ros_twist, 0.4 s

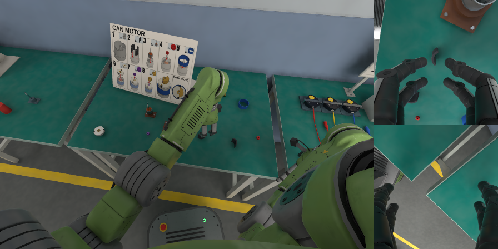R 236 -445 43, 2 0 -100, 54 -84 1, 126, tips 18 -74 147, 18 74 147, -18 74 147, -18 -74 147. L 446 -136 83, 1 -1 -100, 100 8 1, 26, tips 18 21 147, 18 -21 147, -18 -21 147, -18 21 147. Base. Camera 100 -12 691, 52 -8 -85, -15 -99 0

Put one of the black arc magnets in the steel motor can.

right_twist: {linear: {x: 0.000, y: 0.000, z: 0.000}, angular: {x: 0.00, y: 0.00, z: 0.00}}
right_gripper: {position: 0.126}
right_thumb: {thumb_x: 0.000, thumb_y: 0.000, thumb_z: 0.000}
right_index: {index_x: 0.000, index_y: 0.000, index_z: 0.000}
right_middle: {middle_x: 0.000, middle_y: 0.000, middle_z: 0.000}
right_ring: {ring_x: 0.000, ring_y: 0.000, ring_z: 0.000}
left_twist: {linear: {x: 0.001, y: -0.007, z: -0.018}, angular: {x: 0.03, y: 0.03, z: -0.13}}
left_gripper: {position: 0.026}
left_thumb: {thumb_x: 0.000, thumb_y: 0.000, thumb_z: 0.000}
left_index: {index_x: 0.000, index_y: 0.000, index_z: 0.000}
left_middle: {middle_x: 0.000, middle_y: 0.000, middle_z: 0.000}
left_ring: {ring_x: 0.000, ring_y: 0.000, ring_z: 0.000}
cmd_vel: {linear: {x: 0.000, y: 0.000}, angular: {z: 0.000}}
